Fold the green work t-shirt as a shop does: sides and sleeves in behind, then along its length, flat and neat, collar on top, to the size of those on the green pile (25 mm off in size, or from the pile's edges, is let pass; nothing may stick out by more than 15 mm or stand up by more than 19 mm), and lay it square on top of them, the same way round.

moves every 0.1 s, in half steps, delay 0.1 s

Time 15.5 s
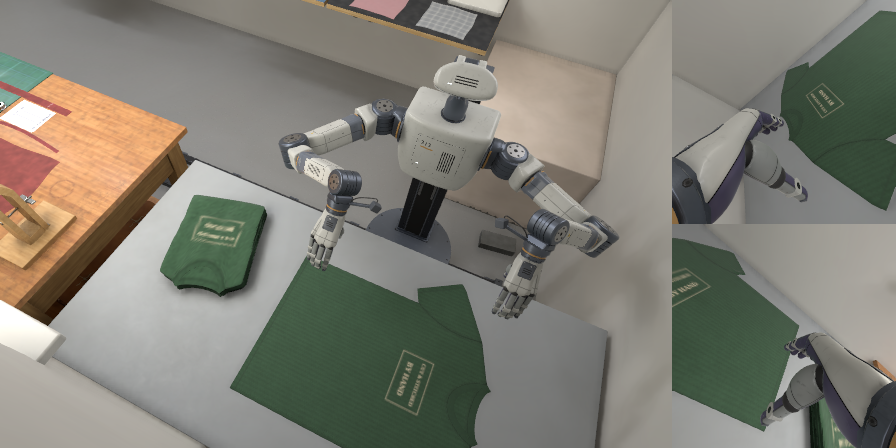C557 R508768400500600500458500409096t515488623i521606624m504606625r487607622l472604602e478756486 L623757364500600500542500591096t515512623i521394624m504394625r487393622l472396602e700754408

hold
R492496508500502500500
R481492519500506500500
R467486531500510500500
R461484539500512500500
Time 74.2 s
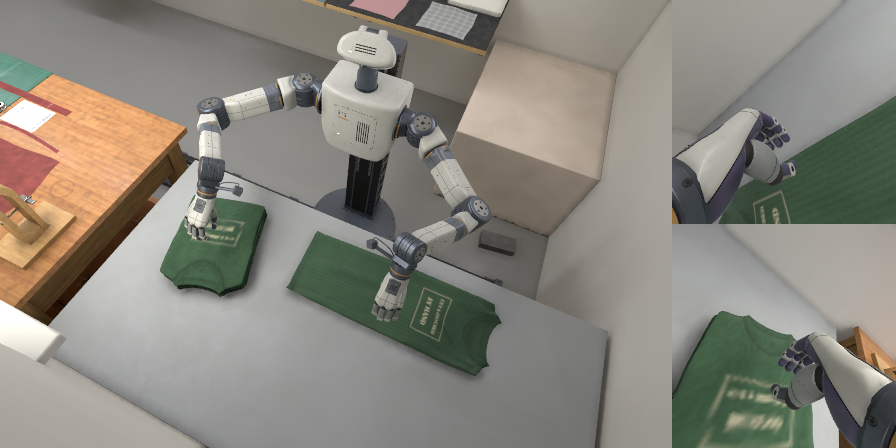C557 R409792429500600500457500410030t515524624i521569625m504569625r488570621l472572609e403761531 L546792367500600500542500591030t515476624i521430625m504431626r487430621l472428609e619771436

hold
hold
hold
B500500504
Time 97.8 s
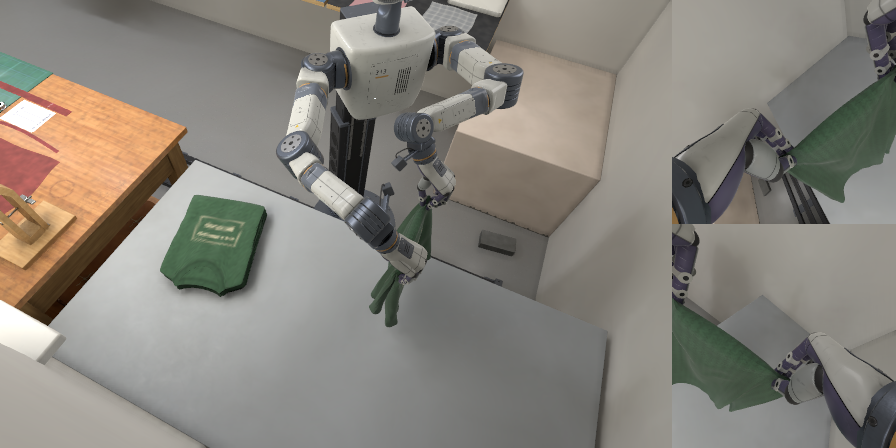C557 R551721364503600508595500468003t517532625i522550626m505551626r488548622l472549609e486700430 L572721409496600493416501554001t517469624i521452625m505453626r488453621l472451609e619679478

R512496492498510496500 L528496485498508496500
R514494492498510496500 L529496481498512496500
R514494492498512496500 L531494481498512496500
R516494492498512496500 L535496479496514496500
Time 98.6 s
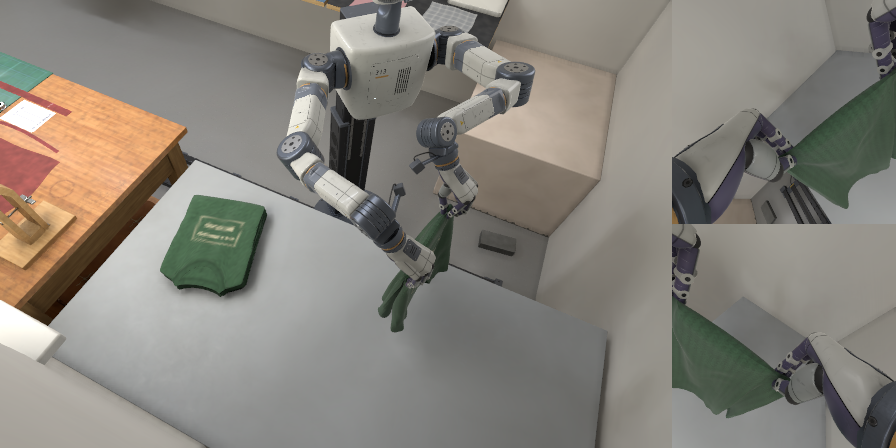C557 R557719360510599504588492453003t516532625i522550626m505551626r488548622l472549609e486701430 L586719401500599489426507567001t517469624i521452625m505453626r488453621l472451609e628679480

R518494489496516494500 L541494473496516494500e524496511
R520494491496516494500 L543494473496516496500
R522492491496516496500 L543492473496516496500
R522494491496518496500 L543492471496516496500
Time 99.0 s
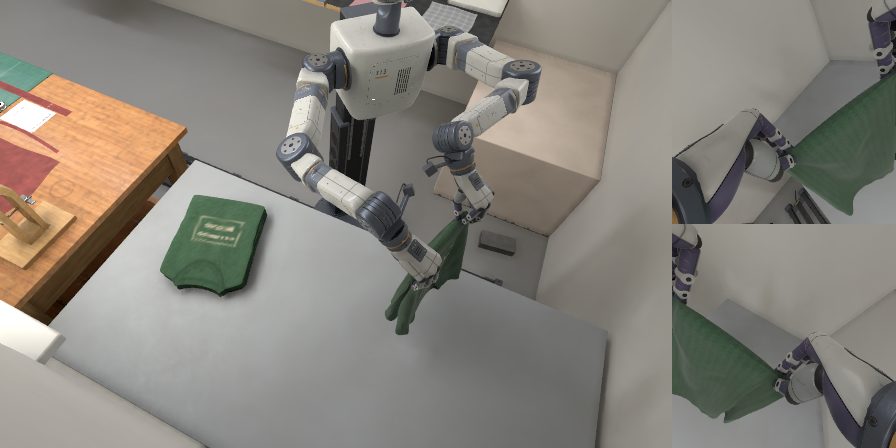C557 R561718358514599500582488444003t516532624i522550626m505551627r488548622l472549609e486701430 L594718395502599487435512575001t518469624i521452625m505453626r488453621l472451609e633679482

R524494491494518496500 L543494471494516496500
R522494489494518496500 L543494471494518496500
R522494491496516494500 L541494471494516496500
R522494491496516494500 L539492471494516496500
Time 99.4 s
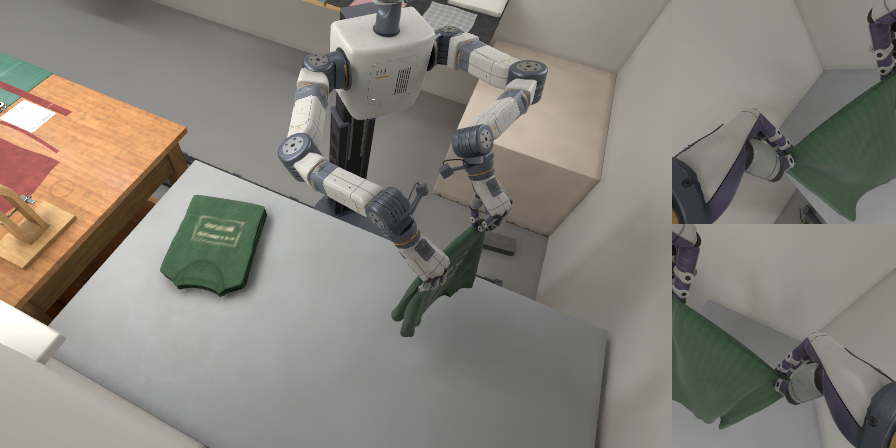C557 R565717355517598494574484434003t515532624i522550626m505551627r488548622l472549609e487701430 L603717389504599483445516582001t518468624i521452625m505453626r488453621l472451609e638681484

R522494493494514496500 L537494473494516496500
R520492493494514496500e506488498 L537494473496514496500
R520492495496514496500 L535496475496514496500
R518494493496514496500m500484491 L531494475494514496500e512502508
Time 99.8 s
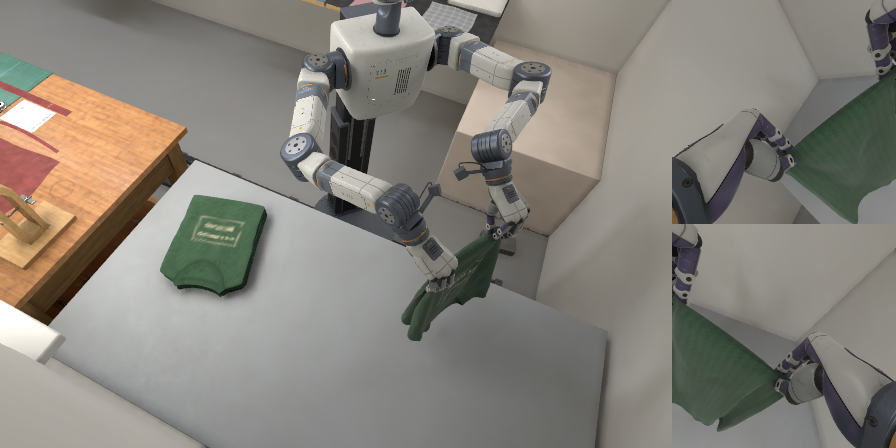C557 R570716354519598489566479428003t515532624i522550626m505552627r488548622l472549609e489700430 L611716383504598480454520586001t518468624i521452625m505453626r488453621l472451609e641683485

R518496495496512498500 L529494477494512496500
R516496496496512498500 L527494479496510498500
R516496496496510498500 L525496481496510498500
R514496496496510498500 L524496483496510498500
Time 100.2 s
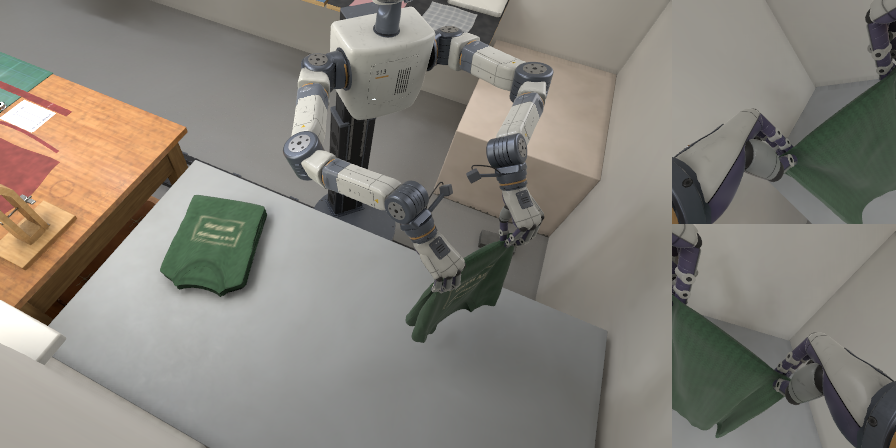C557 R573715353519597485559476423003t514532624i522550626m505552627r488549623l472549609e491699430 L616715378505597476462524589001t518468624i521452625m505453626r488453621l472451609e642684486

R512496498496508498500r500498499 L520498485496508498500
L510498492
hold
hold
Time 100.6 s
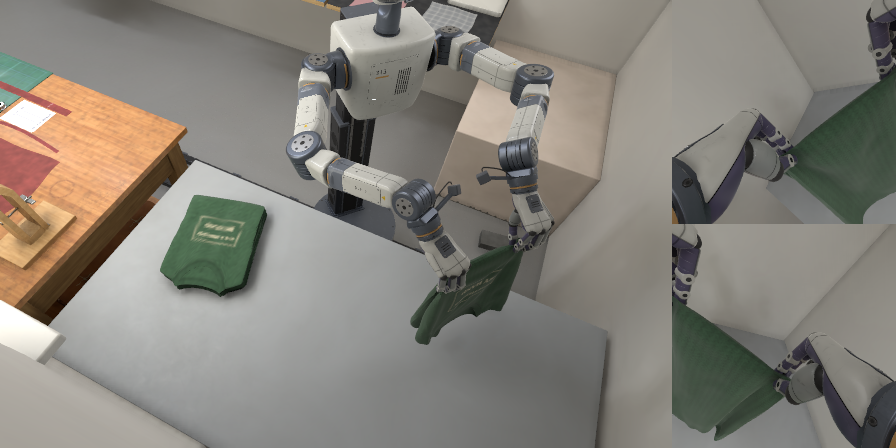C557 R576714352520596482556474421003t514532624i522550626m505552627r487549623l472549609e492699430 L620714375504596474466526590001t518468624i521451625m505453626r488453621l472451609e643685486

hold
hold
hold
hold
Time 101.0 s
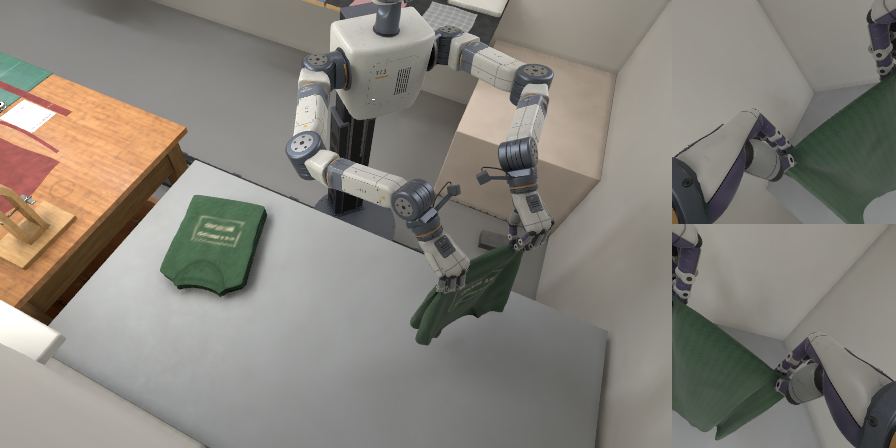C557 R575714352520596482556474421003t514532624i522550626m505552627r487549623l472549609e492699430 L619714375504596474466526590001t518468624i521451625m505453626r488453621l472451609e643685486

hold
hold
hold
hold
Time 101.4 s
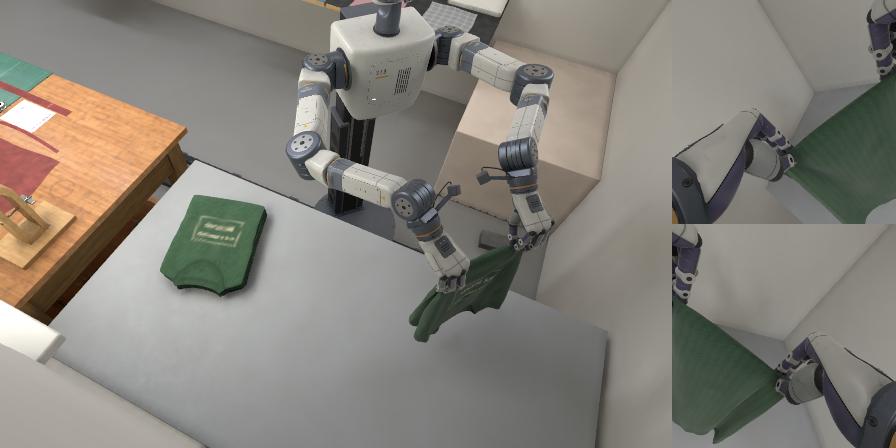C557 R575714352520596482556474421003t514532624i522550626m505552627r487549623l472549609e492699430 L619714375504596474466526590001t518468624i521451625m505453626r488453621l472451609e643685486

hold
hold
hold
hold
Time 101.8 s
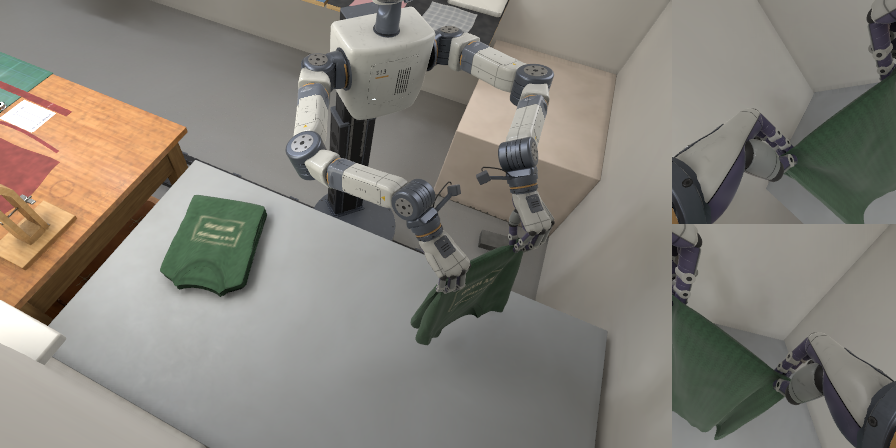C557 R575714352520596482556474421003t514532624i522550626m505552627r487549623l472549609e492699430 L620714375504596474466526590001t518468624i521451625m505453626r488453621l472451609e643685486

hold
hold
hold
hold
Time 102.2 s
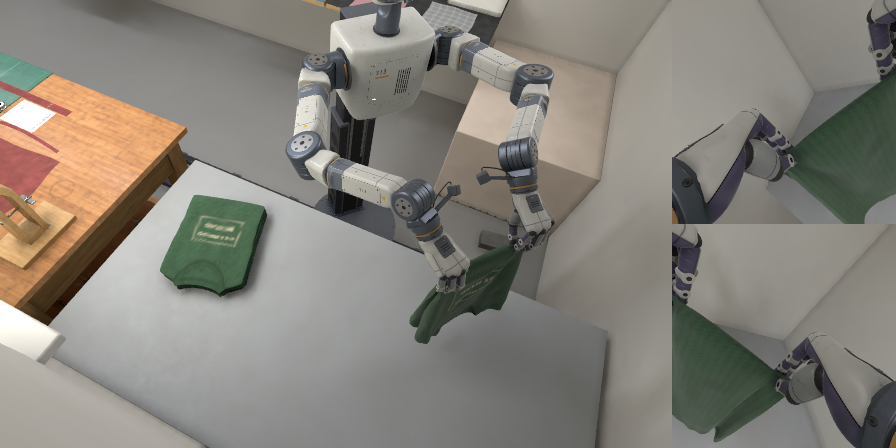C557 R575714352520596482556474421003t514532624i522550626m505552627r487549623l472549609e492699430 L620714375504596474466526590001t519468624i521451625m505453626r488453621l472451609e643685486

hold
B497498500
B491492500
B482483500
L494496504 B473474500
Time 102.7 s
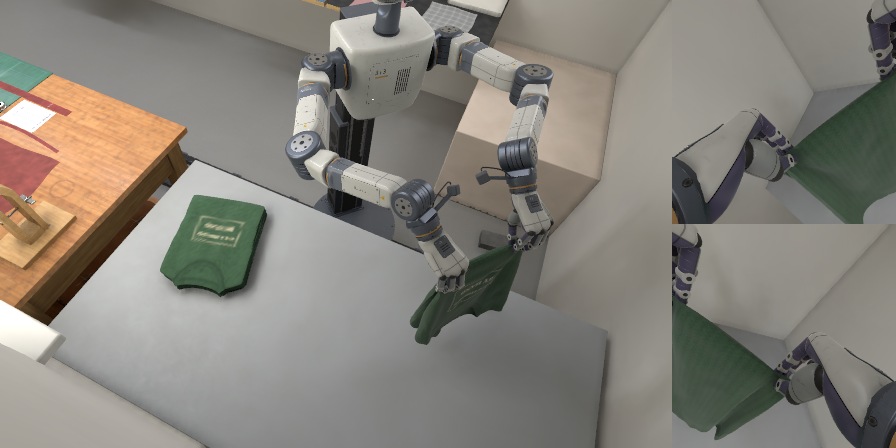C557 R574715353519596482556474421003t514532624i522550626m505552627r487549623l472549609e488699432 L618715376504597474466526590001t518468624i521451625m505453626r488453621l472451609e639685488

B465467500
B459462500
B454458500
B451455501
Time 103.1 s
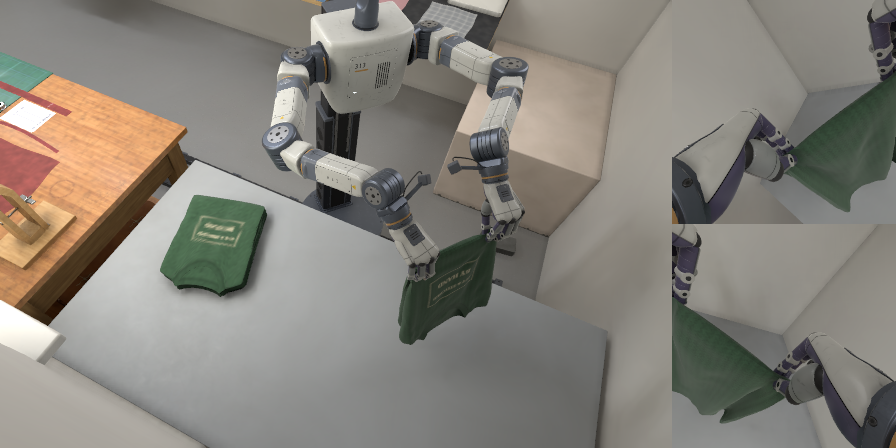C557 R554714362520596482556474421003t514532624i522550626m505552627r487549623l472549609e467699442 L598714385504596474466526590001t519468624i521451625m505453626r488453621l472451609e619685498

B451454501
B452456501
B455459500
B460462500
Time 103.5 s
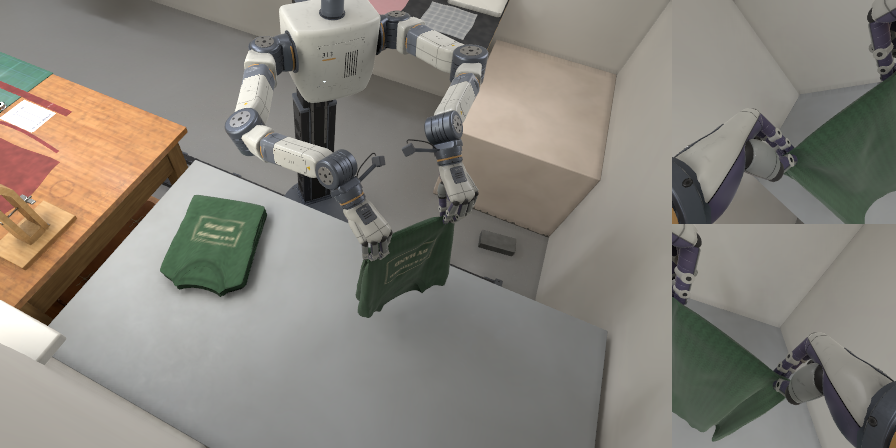C557 R529714374520596482556474421003t514532624i522550626m505552627r487549623l472549609e442699453 L573714398505596474466526590001t519468624i521451625m505453626r488453621l472451609e594685510

B466468500
L506504496 B472475500
R506502498 B482484500
B491492500
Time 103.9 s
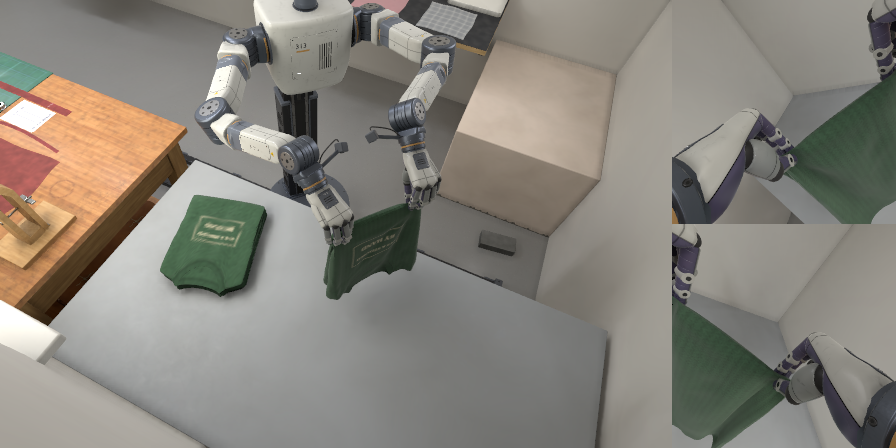C557 R512714382520596482556474421003t514532624i522550626m505552627r487549623l472549609e428699460 L556714406505596474466526590001t519468624i521451625m505453626r488453621l472451609e579685517

B498498496
B501500486
B501501473
B500500459
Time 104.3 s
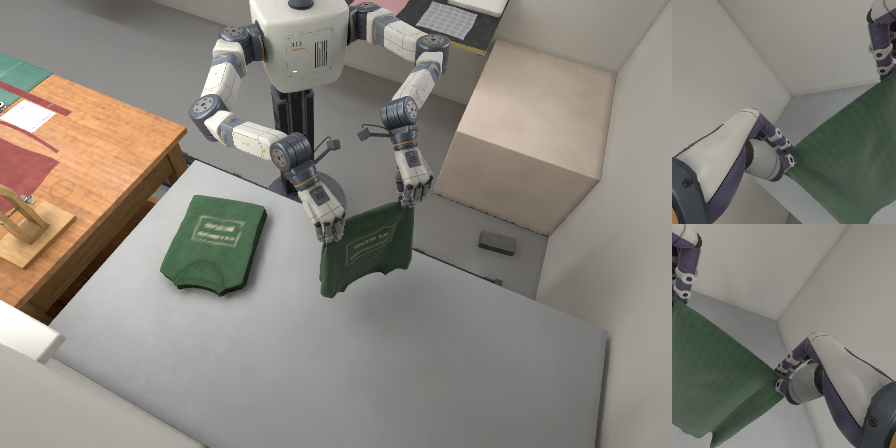C557 R507715382519596482554474420003t514532624i522550626m505552627r487549623l472549609e423699462 L552715404503596474468526591001t519468624i521451625m505453626r488453621l472451609e576685513

B499500447
B499499438
B500499430
B500500425
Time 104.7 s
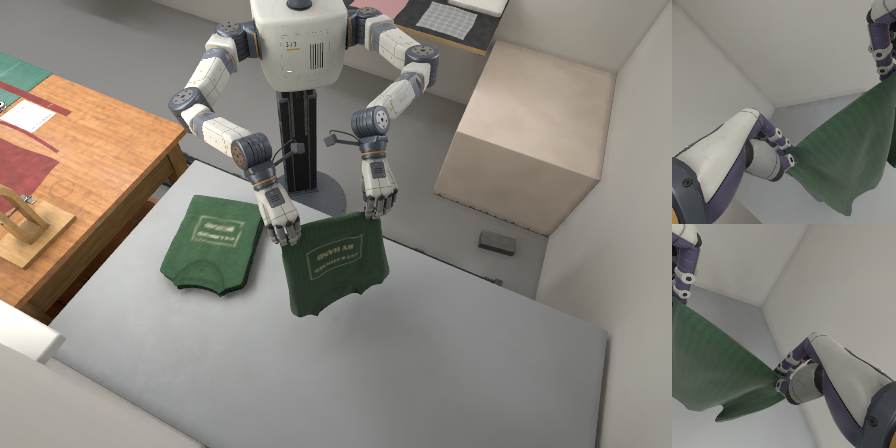C557 R473714380516596478540474412003t514533624i522550626m505552627r487549623l472549609e402699474 L521714395500596474483526595001t519468624i521451625m505453626r488453621l472451609e562685497

R500500498502500500500 B500500423
R500498502 B500500421
B500500423
B500500427
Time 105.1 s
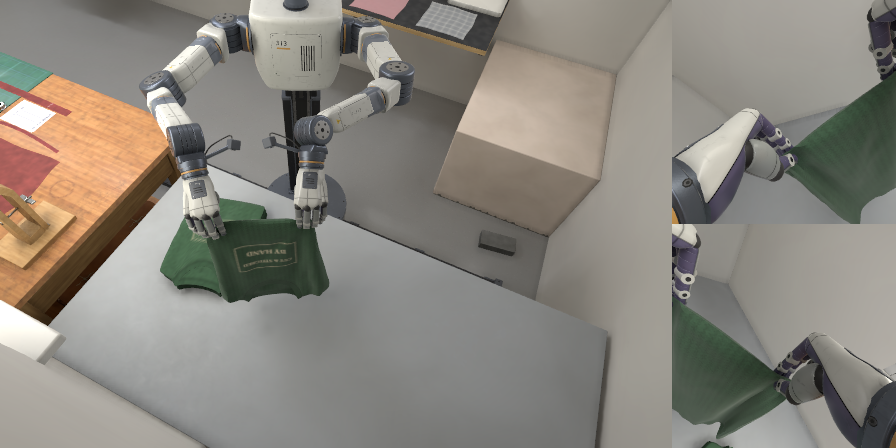C557 R428714385511596476519474405003t513533624i522550625m505552627r487549623l472549609e380699493 L477715389494597475505526597000t519467624i521451625m505453626r488453621l472451609e540685479

B500500433
B500500441
Rt508543478 B500500452
B500500464
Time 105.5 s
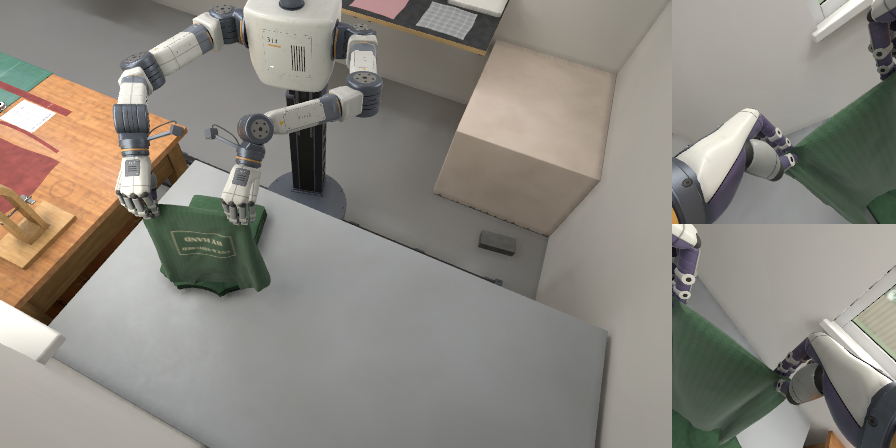C557 R391714398507596474501474403003t512533624i522549625m505553627r487549623l472549609e365699511 L441714392489597476523526594000t520467624i521451625m505453625r488453621l472451609e521685470

B500500476
B500500489
hold
hold
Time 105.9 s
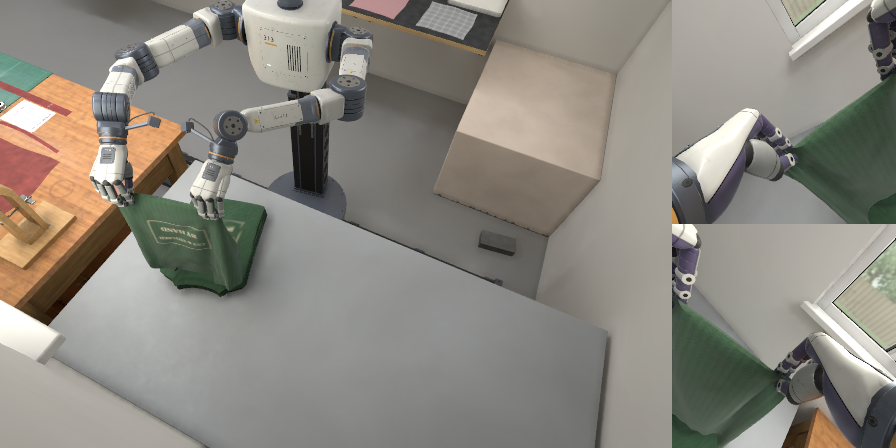C557 R380714404505596474495474403003t512533624i522549625m505553627r487549623l472549609e362699517 L429714395488596477528526592000t520467624i521451625m505453625r488453621l472451609e516685468

hold
hold
hold
hold
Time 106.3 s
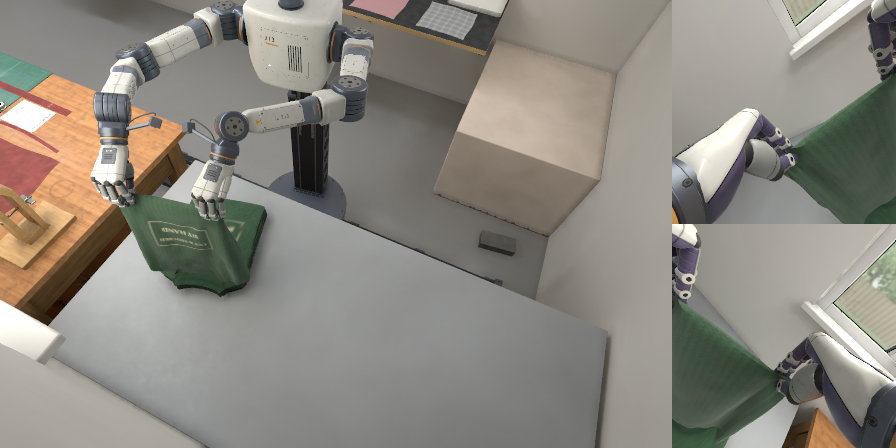C557 R381714403505596474496474403003t512533624i522549625m505553627r487549623l472549609e363699516 L430714395487596477528526592000t520467624i521451625m505453625r488453621l472451609e516685468

hold
hold
hold
hold
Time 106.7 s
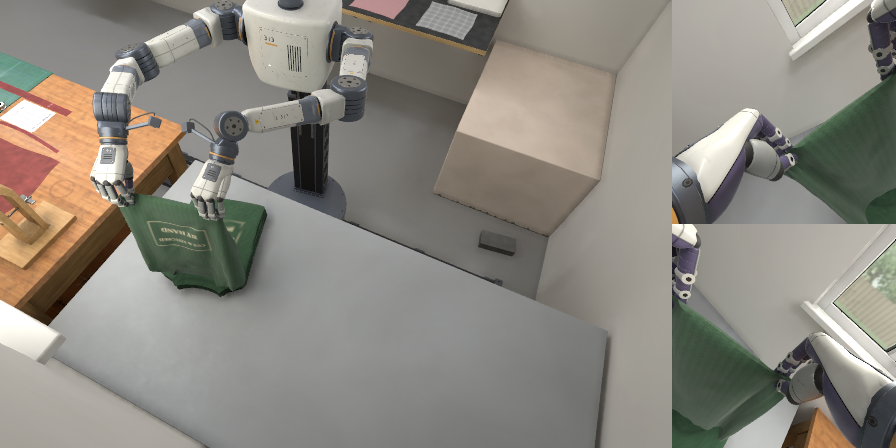C557 R381714403505596474496474403003t512533624i522549625m505553627r487549623l472549609e363699516 L430714395487596477528526592000t520467624i521451625m505453625r488453621l472451609e516685468

hold
hold
hold
hold
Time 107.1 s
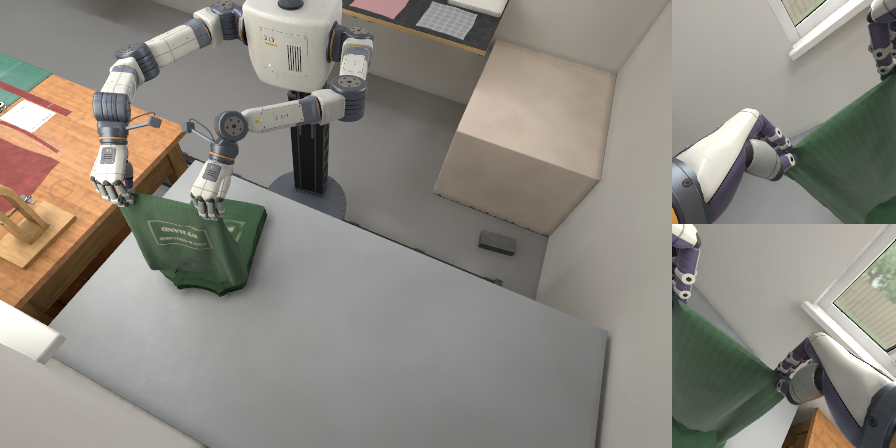C557 R381714403505596474496474403003t512533624i522549625m505553627r487549623l472549609e363699516 L430714395488596477528526592000t520467624i521451625m505453625r488453621l472451609e516685468

hold
hold
hold
hold
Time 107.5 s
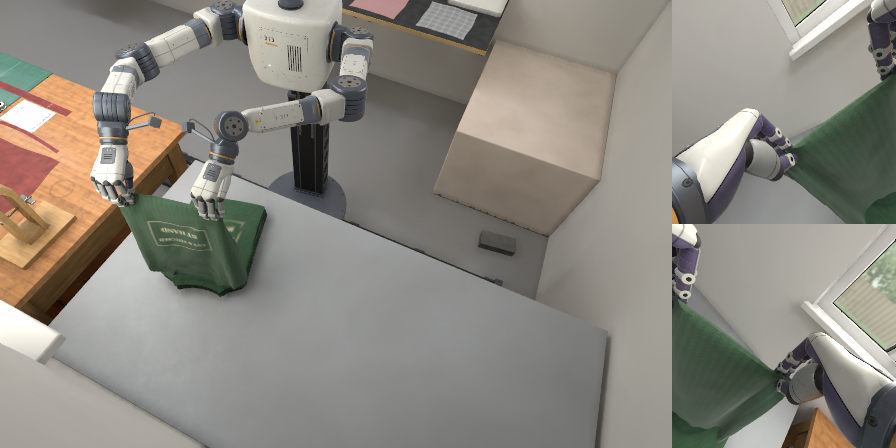C557 R381714403505596474496474403003t512533624i522549625m505553627r487549623l472549609e363699516 L430714395487596477528526592000t520467624i521451625m505453625r488453621l472451609e516685468

hold
hold
hold
hold
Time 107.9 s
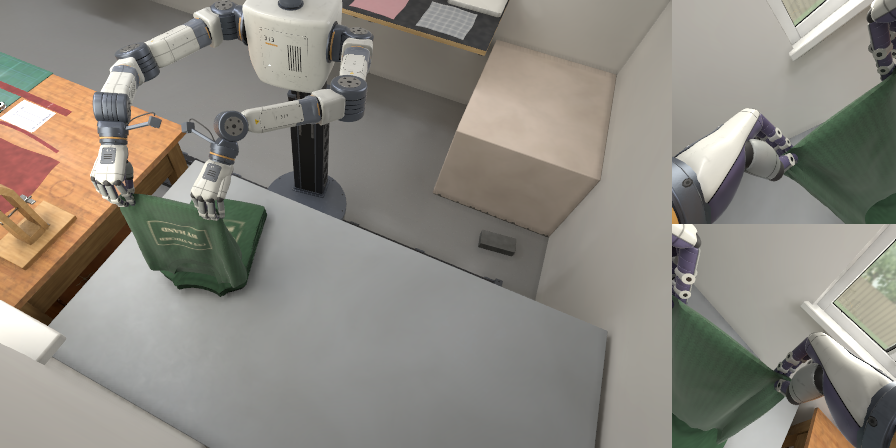C557 R381714403505596474496474403003t512533624i522549625m505553627r487549623l472549609e363699516 L430714395487596477528526592000t520467624i521451625m505453625r488453621l472451609e516685468

hold
hold
hold
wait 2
R500500492498500502500 L498500492498500500500
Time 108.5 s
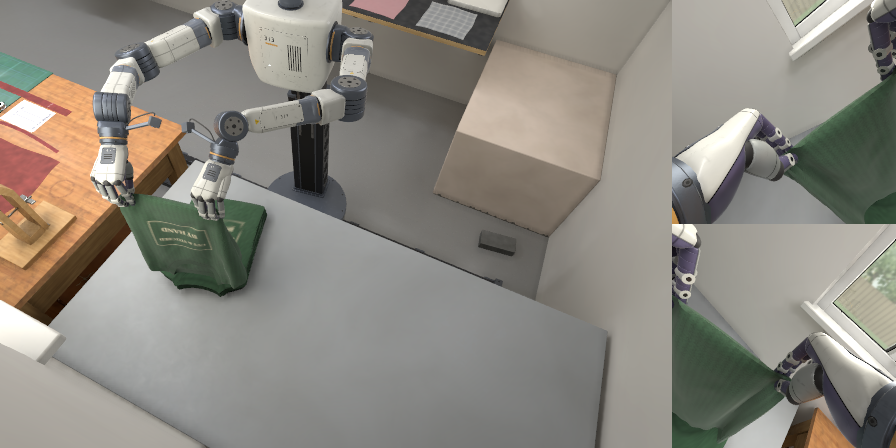C557 R381714403505596474496474403003t512533624i522549625m505553627r487549623l472549609e363699516 L430714395487596477528526592000t520467624i521451625m505453625r488453621l472451609e516685468

R498502484494500502500 L496502484494502502500
R495504478492502502500 L493504478492502502500
R491506476490502502500 L495502474490500502500
R493504472488500502500 L493502472490500502500
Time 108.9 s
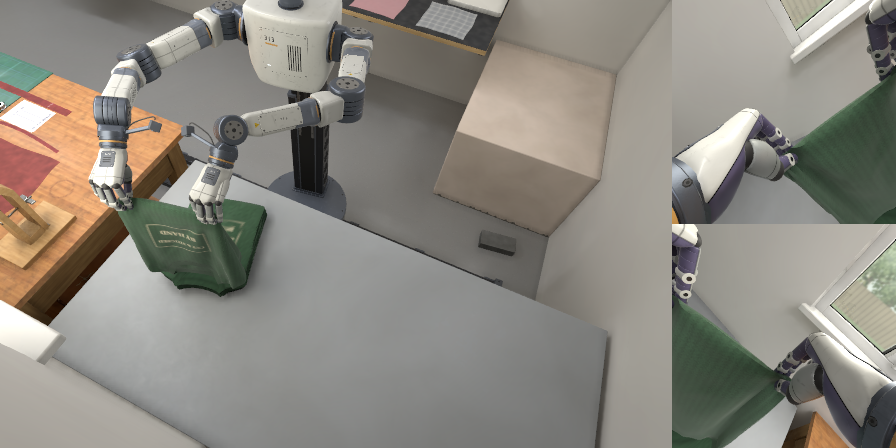C557 R380715399503595470495470405003t512533624i522549625m505553628r487549623l472549609e364700515 L429715390486595472529531591000t520467624i521451625m505453625r488453621l472451609e514686468

R491502468488500502500 L491504468488500502500
R491502466488500502500 L489504466486500502500
R491504464486500502500 L491506464486500502500
R489508462484500502500 L491504462486500502500
